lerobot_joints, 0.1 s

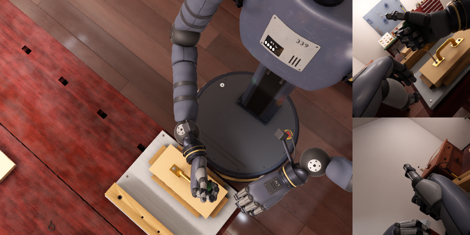R joints 8 12 -41 96 133 -19 -25, 451 112 167, -10 98 19, 99 8 12, 0, tips 68 94 79, 22 38 70, 6 33 58, -12 32 51, -27 34 49. L joints 34 64 -82 138 -17 -55 80, 402 149 76, 35 -13 -93, -87 33 -37, 20, tips 15 -29 125, 21 -64 125, 4 -64 125, -12 -65 122, -28 -67 110. Torso joints 811. Base. Camera 600 56 1197, -22 -17 -96, -64 77 1
{"right_j1.pos": 8.1, "right_j2.pos": 12.2, "right_j3.pos": -40.7, "right_j4.pos": 96.1, "right_j5.pos": 133.4, "right_j6.pos": -18.9, "right_j7.pos": -24.9, "right_grip.pos": 0, "right_thumb_x.pos": 67.9, "right_thumb_y.pos": 94.1, "right_thumb_z.pos": 78.9, "right_index_x.pos": 21.7, "right_index_y.pos": 38.2, "right_index_z.pos": 70.4, "right_middle_x.pos": 5.6, "right_middle_y.pos": 33.2, "right_middle_z.pos": 57.9, "right_ring_x.pos": -12.0, "right_ring_y.pos": 32.3, "right_ring_z.pos": 51.1, "right_little_x.pos": -27.4, "right_little_y.pos": 33.6, "right_little_z.pos": 49.0, "left_j1.pos": 34.0, "left_j2.pos": 64.5, "left_j3.pos": -81.7, "left_j4.pos": 137.6, "left_j5.pos": -17.0, "left_j6.pos": -54.9, "left_j7.pos": 80.4, "left_grip.pos": 21, "left_thumb_x.pos": 14.8, "left_thumb_y.pos": -29.1, "left_thumb_z.pos": 124.6, "left_index_x.pos": 21.1, "left_index_y.pos": -64.2, "left_index_z.pos": 125.1, "left_middle_x.pos": 4.1, "left_middle_y.pos": -64.5, "left_middle_z.pos": 125.3, "left_ring_x.pos": -12.5, "left_ring_y.pos": -64.9, "left_ring_z.pos": 121.7, "left_little_x.pos": -27.9, "left_little_y.pos": -66.7, "left_little_z.pos": 109.7, "t1.pos": 811.1, "forward.pos": 0.0, "left.pos": 0.0, "turn_left.pos": 0.0}

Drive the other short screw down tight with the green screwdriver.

{"right_j1.pos": 20.7, "right_j2.pos": 17.8, "right_j3.pos": -47.1, "right_j4.pos": 87.2, "right_j5.pos": 137.5, "right_j6.pos": -39.5, "right_j7.pos": -15.3, "right_grip.pos": 0, "right_thumb_x.pos": 64.4, "right_thumb_y.pos": 95.8, "right_thumb_z.pos": 79.4, "right_index_x.pos": 22.0, "right_index_y.pos": 40.1, "right_index_z.pos": 64.8, "right_middle_x.pos": 5.6, "right_middle_y.pos": 37.3, "right_middle_z.pos": 55.4, "right_ring_x.pos": -12.0, "right_ring_y.pos": 34.3, "right_ring_z.pos": 49.0, "right_little_x.pos": -27.9, "right_little_y.pos": 35.5, "right_little_z.pos": 47.7, "left_j1.pos": 33.8, "left_j2.pos": 64.6, "left_j3.pos": -81.7, "left_j4.pos": 137.4, "left_j5.pos": -17.3, "left_j6.pos": -54.6, "left_j7.pos": 80.6, "left_grip.pos": 21, "left_thumb_x.pos": 14.8, "left_thumb_y.pos": -29.1, "left_thumb_z.pos": 124.6, "left_index_x.pos": 21.1, "left_index_y.pos": -64.2, "left_index_z.pos": 125.1, "left_middle_x.pos": 4.1, "left_middle_y.pos": -64.5, "left_middle_z.pos": 125.3, "left_ring_x.pos": -12.5, "left_ring_y.pos": -64.9, "left_ring_z.pos": 121.7, "left_little_x.pos": -27.9, "left_little_y.pos": -66.7, "left_little_z.pos": 109.7, "t1.pos": 811.8, "forward.pos": -0.1, "left.pos": 0.0, "turn_left.pos": 0.0}
